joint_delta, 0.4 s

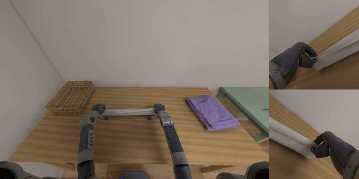R joints 8 6 -12 88 -5 -34 7, 574 -179 882, 38 0 -92, 92 0 38, 2, tips 16 44 121, 19 61 125, 5 61 125, -12 55 121, -27 57 110. L joints -13 8 30 86 21 -37 -29, 574 270 884, 39 0 -92, -92 -1 -39, 1, tips 12 -44 122, 22 -58 126, 4 -62 127, -13 -54 123, -27 -53 110. Torso joints 674. Base. Head 0 42. Camera 117 0 1542, 74 0 -67, 0 -100 0

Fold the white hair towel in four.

R504424507523483576500498t503525486i500481493m500490496r500500500l500500500 L493417488521573573471499t507471484i498521491m501514494r500502499l500500500 B500500500 E500501
